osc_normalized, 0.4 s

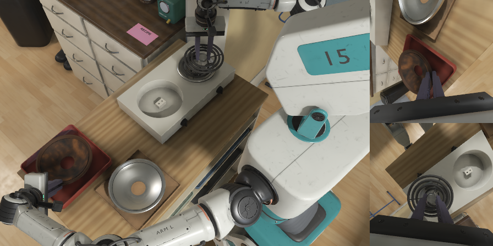R 545 -93 169, 0 0 -100, 61 80 0, 29. L 501 571 55, 41 -35 -84, -64 55 -54, 8. Base. Camera -38 473 1043, 40 -32 -86, -64 -77 0

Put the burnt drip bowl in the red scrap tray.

[0.000, 0.000, 0.000, 0.000, 0.000, 0.000, 1.00, 0.000, 0.001, -0.064, 0.008, -0.009, -0.001, 0.64, 0.000, 0.000, 0.000]
